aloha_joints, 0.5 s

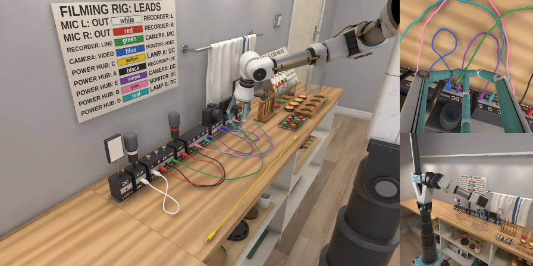R joints 43 63 -67 107 56 -71 -34, 536 -390 81, 17 -4 -98, 21 98 0, 3, tips 0 -15 198, 4 2 199, -4 1 199. Torso joints 465. Base. Camera 48 555 600, 52 -72 -46, -81 -59 0
[0.744, 1.108, -1.170, 1.860, 0.970, -1.237, -0.586, 0.02, 0.000, -0.015, 0.198, 0.004, 0.002, 0.199, -0.004, 0.001, 0.199, 0.465, 0.000, 0.000, 0.000]

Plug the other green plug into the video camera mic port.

[0.771, 0.963, -1.211, 1.692, 0.934, -1.160, -0.819, 0.08, 0.000, -0.002, 0.193, -0.016, -0.010, 0.188, 0.016, -0.009, 0.189, 0.465, 0.000, 0.000, 0.000]
